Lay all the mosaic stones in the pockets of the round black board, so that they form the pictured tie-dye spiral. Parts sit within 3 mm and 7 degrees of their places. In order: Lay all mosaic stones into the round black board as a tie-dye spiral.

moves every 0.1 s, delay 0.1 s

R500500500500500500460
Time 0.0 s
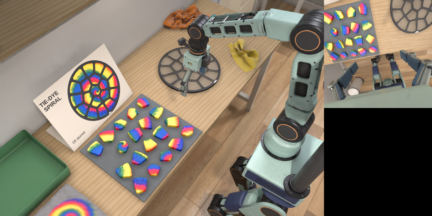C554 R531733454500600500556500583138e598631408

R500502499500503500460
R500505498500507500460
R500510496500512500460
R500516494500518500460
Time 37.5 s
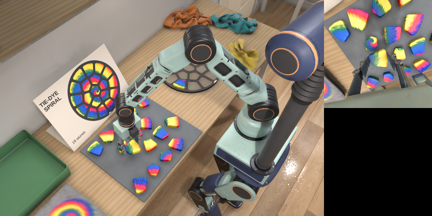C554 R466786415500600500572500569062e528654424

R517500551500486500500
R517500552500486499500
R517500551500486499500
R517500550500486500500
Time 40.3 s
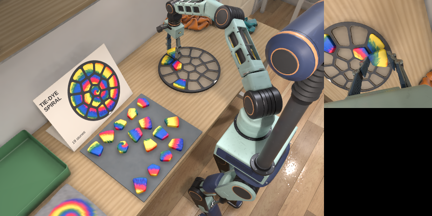C554 R515788565500600499439501579062e565690499

R502504508501495500500
R501503504501498500500
hold
hold
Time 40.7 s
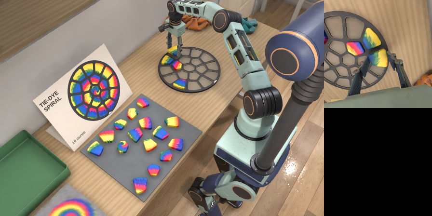C554 R517790569500600500433500574062e565695501

hold
hold
hold
R501504500
R501508499
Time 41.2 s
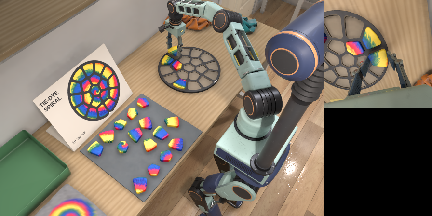C554 R517791569500600500433500574062e565694501

R501510499
R501509499
R500507500
R500505500
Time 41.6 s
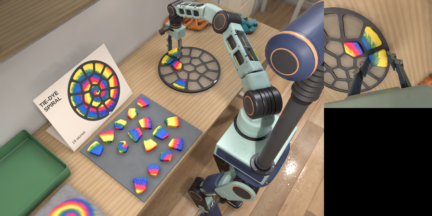C554 R517795569500600500433500574062e565696501

R500503500
R500503500
hold
R500501499500500500508
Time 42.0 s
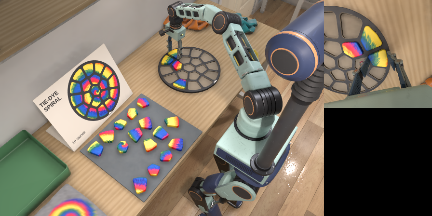C554 R517796569500600500433500574062e565697502

hold
R500500500
hold
hold
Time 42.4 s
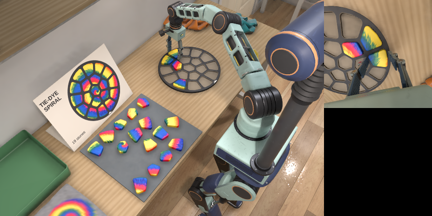C554 R517796569500600500433500574070e565697502

hold
R500494500
R500487500
R499483498500502500500
R498483495500505500492
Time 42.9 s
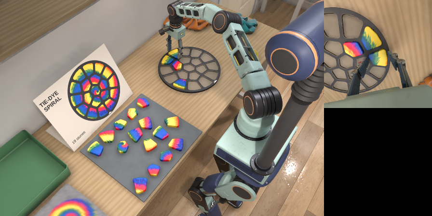C554 R517795569500600500433500574070e565695501

R494486487499509500500
R490488478499513500500
R485491468500516500500
R482493461500518500500e498470485
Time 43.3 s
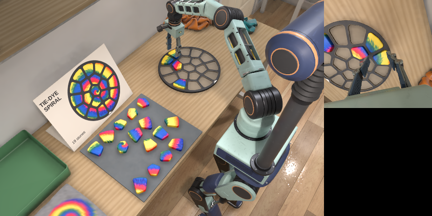C554 R514788564500600500443500582062e565688499

R480496455499519500500e495473484
R478498452499518500500e490475482
R477499450499518500500
R477499451499519500500
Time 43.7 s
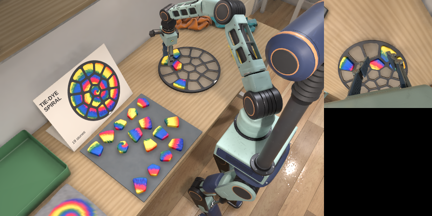C554 R506786545500600500468500595062e562675491

R477499451499519500500
R477500451500519499500
R477500451500519499500
R477499451499518500500
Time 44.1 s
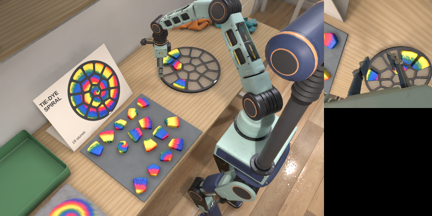C554 R495786523500600500496500600062e555666481

R478499451499518500500
R478500452499518500500
R478502453499519500500
R480503459500519500500
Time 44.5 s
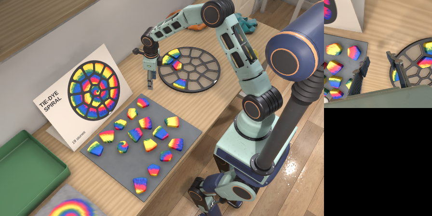C554 R485786502500600500523500597062e546661471

R483506465500517500500
R486508471500516500500e486502488
R491510479499514500500
R493509486499510500500
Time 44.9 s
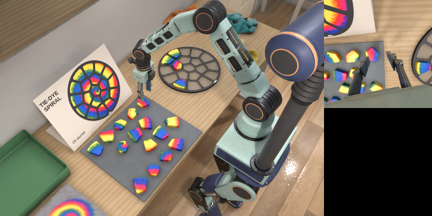C554 R478788486500600500548500588062e539660462

R496507492500506500500
R498505496500503500500
hold
hold
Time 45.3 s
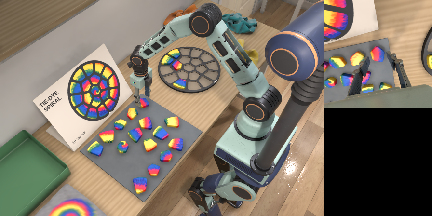C554 R476791481500600500558500582062e536661461

hold
hold
hold
R500504500
R500509500
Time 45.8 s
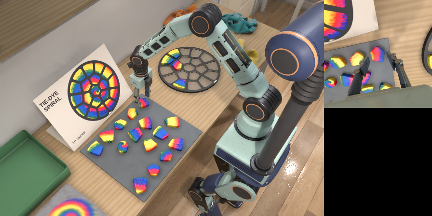C554 R476791482500600500558500582062e536661461

R500511500
R500509500
R501506500
hold
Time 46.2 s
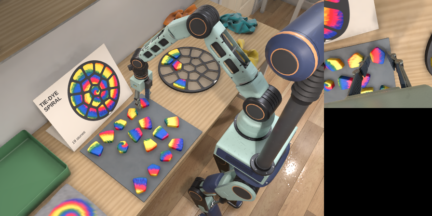C554 R476796482500600500558500582062e534664462

R500501500
R500500500500500500487
hold
hold
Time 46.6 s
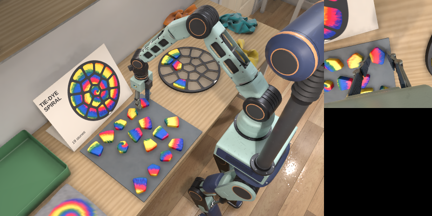C554 R476796482500600500558500582061e534664462

hold
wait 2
R500493500
R500486500
R501482502500499500500
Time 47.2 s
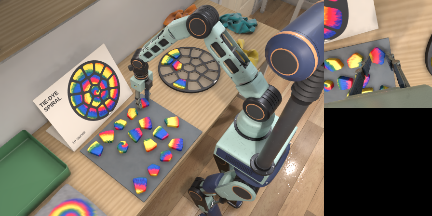C554 R476795482500600500558500582051e534663461

R503483505500497500500
R508485512500494500500
R515489520500492500500
R520492528500490500500
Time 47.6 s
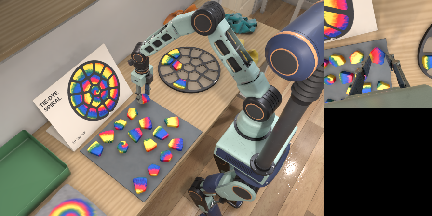C554 R478788484500600500553500584051e539659461

R525495535500488500500
R530498540500488500500
R531499542500488500500
R532500544500488500500
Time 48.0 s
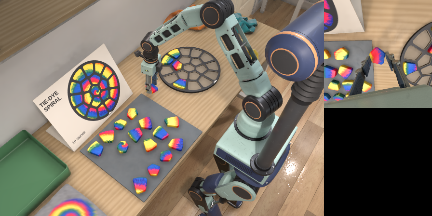C554 R488785499500600500539500592051e547658468

R532501544500488500500
R532500545500488500500
R531500544500488500500
R531500543501488500500
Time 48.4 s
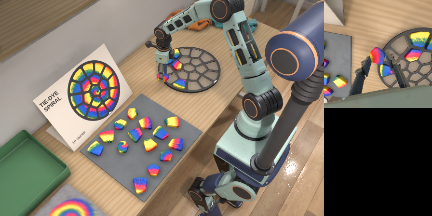C554 R502785518500600500521501598051e557660478

R531500544501488500500
R532500544500488500500
R532501544500488500500
R529502541501488500500
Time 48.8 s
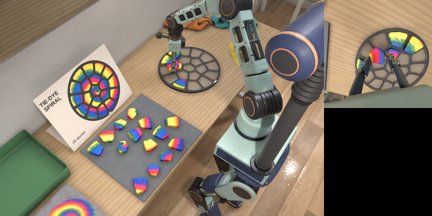C554 R514785535500600500505500600051e566665486

R526502537501489500500
R522504532501489500500
R519506526501489500500
R513506518501491500500
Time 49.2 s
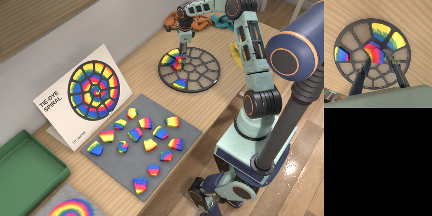C554 R528787554500600500485500599051e574673493

R508505513501494500500
R505504507500496500500
R503503504500498500500
hold
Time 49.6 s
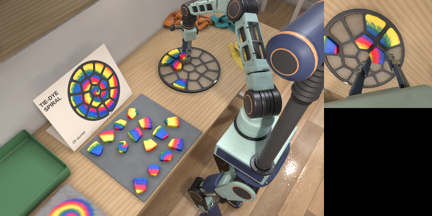C554 R532789560500600499475500597051e576677496

R500500500
hold
hold
hold
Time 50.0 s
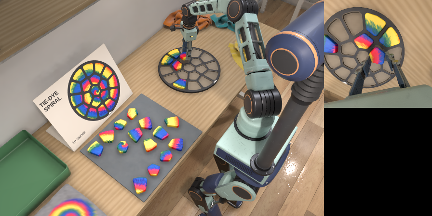C554 R533789560500600500474500597051e576677497

R500506500
R499512500500499500500
R499513500
R500510500
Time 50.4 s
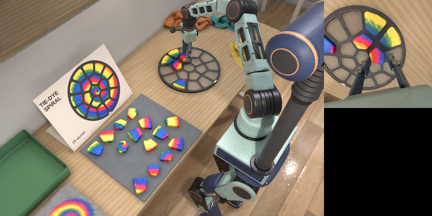C554 R533793560500600500473500596051e576679497

R500507500
R500505500
R500503500
R500503499
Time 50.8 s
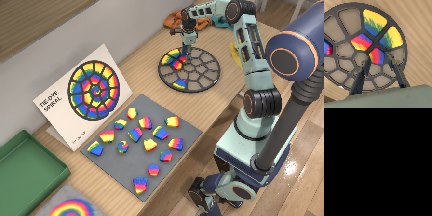C554 R533796560500600500473500596051e575681498

hold
R500501500500500500507
hold
hold
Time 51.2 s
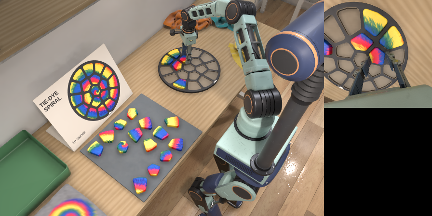C554 R533796560500600500473500596058e575681498

hold
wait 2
R500493500e503498500
R500487499e504494498
R499484498500499500500e503491496
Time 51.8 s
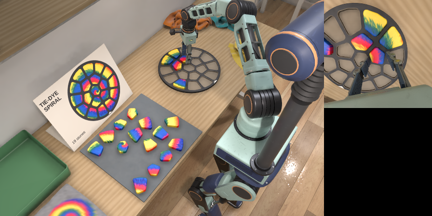C554 R533795560500600500473500596059e576681498

R497484495500498500500
R493486488500496500500
R489488480500494500500
R483491470500492500500
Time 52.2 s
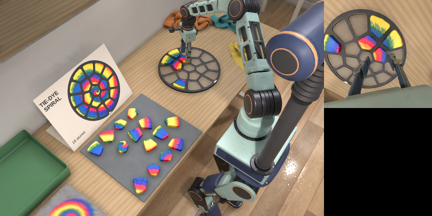C554 R531788556499600500469500595059e577676496

R480493463500492499500
R477496458499492499500
R475498455499491500500
R475500454499491500500
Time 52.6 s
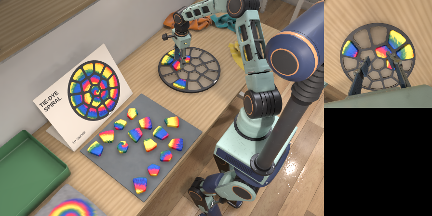C554 R521786540500600500457500590059e573667490

R475500454499492500500
R475500454499492500500
R475499454500491500500
R475499454500491500500e488491488
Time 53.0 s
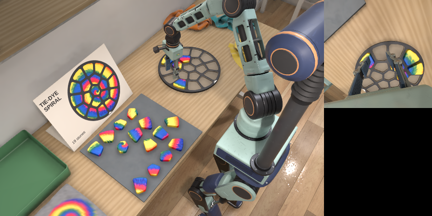C554 R512786522500600500447500585059e567661483

R475500454499492500500e488494489
R475500454499491500500
R475500454499491500500
R475500454499492500500
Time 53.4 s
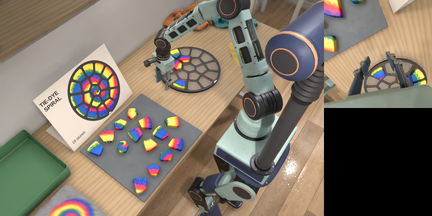C554 R500786502500600500436500577059e561658477

R475500454500492500500
R475499454500491501500
R475500453499491500500
R475500454499491500500
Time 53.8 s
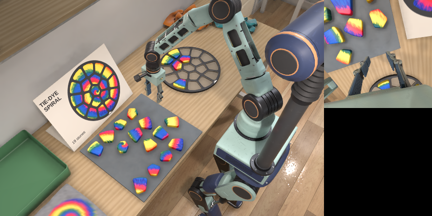C554 R488786480500600500426500567059e553656470

R474500455500491500500
R475500455500492500500
R475500454499492500500
R476500454499491500500
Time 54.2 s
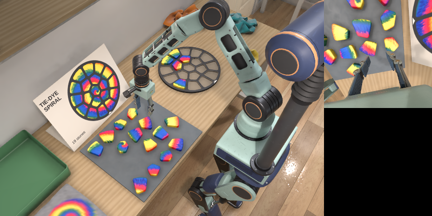C554 R478786462500600500419500558059e543657463

R475500454500491501500
R475500455500491501500
R475500454500491500500e478511485
R477502457500492500500
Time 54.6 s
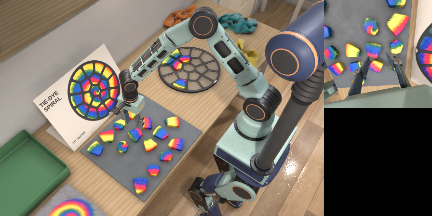C554 R466785439500600500411500545059e534660456

R478504460500492501500
R481506466500492501500
R486508474499492500500
R490509481499493500500
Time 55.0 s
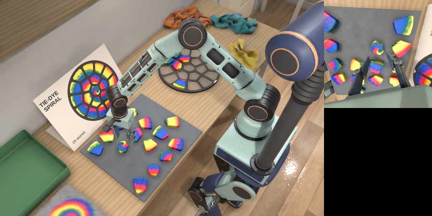C554 R457787423500600501406500534059e524666449

R493508487500495501500
R496506492500497501500
R498505496
hold
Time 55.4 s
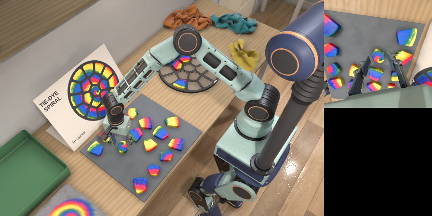C554 R454791418500600500404500528059e520670446

hold
hold
hold
R499500500
hold
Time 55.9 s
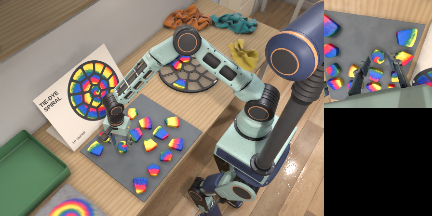C554 R454791418500600500404500528059e520670446

hold
hold
R501505502
R502510503
R501511502
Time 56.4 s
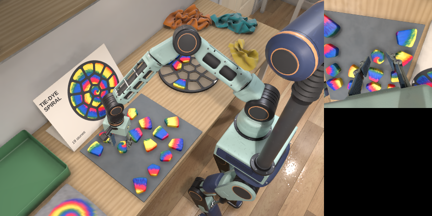C554 R454792418500600500404500528059e519671446

R500509500
R500506500
hold
hold
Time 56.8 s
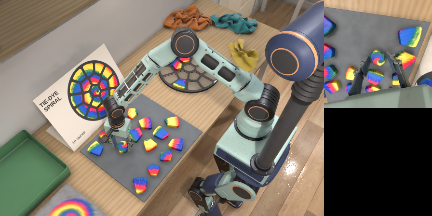C554 R454796419500600500404500528059e518673446

R500500500500500500487
hold
hold
hold
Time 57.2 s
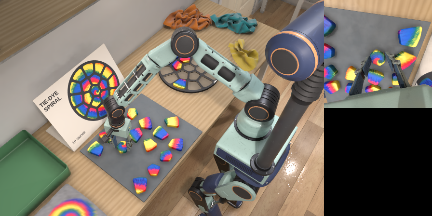C554 R454796419500600500404500528048e518673446

hold
hold
R500494500
R500487500
R501482502500502500500
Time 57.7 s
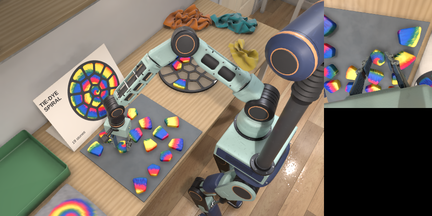C554 R454795419500600500404500528048e518672446

R503481505500504500500
R508485512500508500500
R513488520500512500500
R518492529500515499500
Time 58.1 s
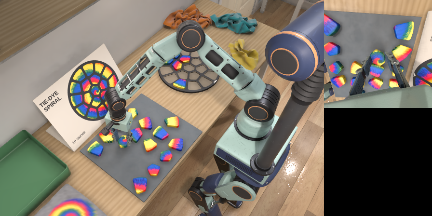C554 R456788421500600500406500534048e523667447

R522495536500516499500
R526498540500517500500
R528499543500517500500
R528499544500516499500
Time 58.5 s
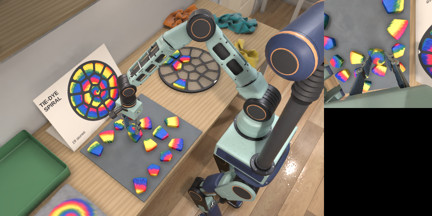C554 R467786438499600500418500558048e531660452

R528500544500516499500e522492517
R528500544500516499500
R529500545500517500500
R528500543500517500500
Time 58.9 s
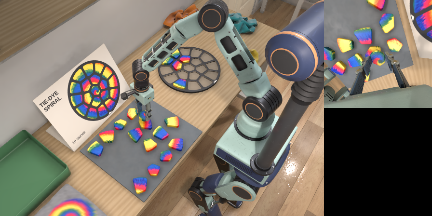C554 R479785458500600500435500576048e542655459

R528500544501517499500
R529499545501516499500
R528500544500516499500
R528500545500517500500
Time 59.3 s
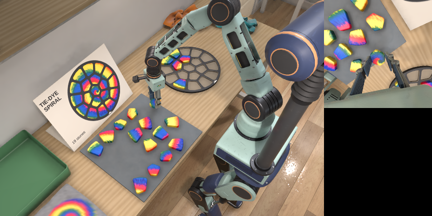C554 R492786477500600500456500590048e550653464

R528500544500517500500
R529499544501516500500
R529500544501516499500
R528500544501517499500
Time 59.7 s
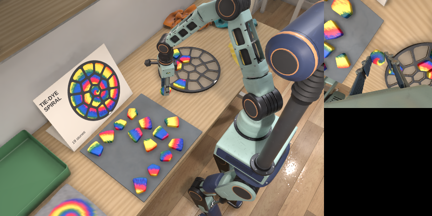C554 R503786494500600500477500597048e558652469

R528500544500517500500
R528500545500516500500
R528500544501516500500
R528500543501516500500e515508515
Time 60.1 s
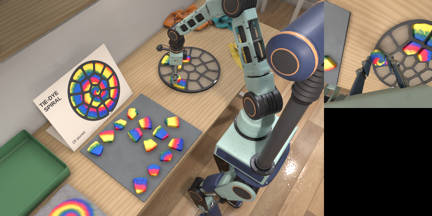C554 R515786513500600499502501600048e565654475

R528500544501517500500
R527502542500517500500
R524503537500516500500
R521504532501516499500
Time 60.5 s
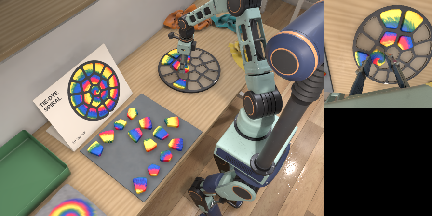C554 R529786534500600499530501595048e571658482

R516505526501515499500
R512506518501512500500
R509506512501509500500
R505504507501505500500
